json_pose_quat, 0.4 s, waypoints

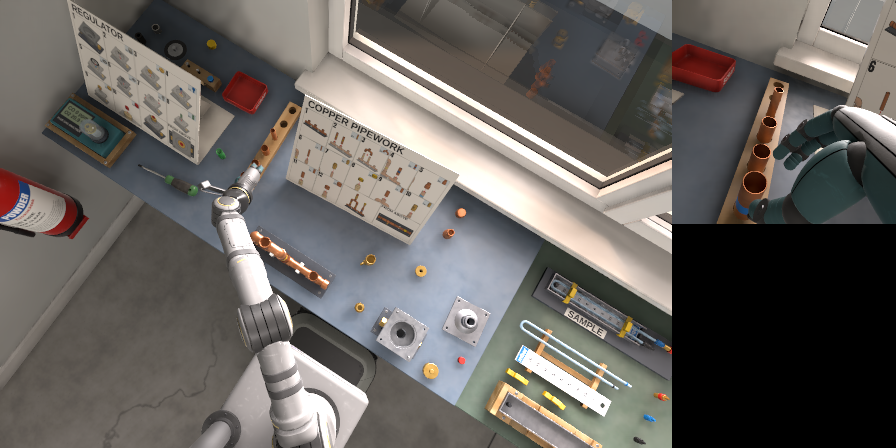R 484 483 97, 9 43 -90, 98 -20 0, 39, tips 12 13 104, 18 65 106, 3 65 105. Base. Camera 315 102 1176, 17 9 -98, 53 -85 2
{"arm": {"position": [0.484, 0.483, 0.097], "rotation": [0.141, -0.756, -0.615, -0.173], "gripper": 0.039, "thumb": [0.012, 0.013, 0.104], "index": [0.018, 0.065, 0.106], "middle": [0.003, 0.065, 0.105]}, "base": [0.000, 0.000, 0.000]}

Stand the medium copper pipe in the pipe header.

{"arm": {"position": [0.486, 0.491, 0.072], "rotation": [0.141, -0.755, -0.616, -0.175], "thumb": [0.013, 0.015, 0.104], "index": [0.018, 0.063, 0.106], "middle": [0.003, 0.064, 0.105]}}
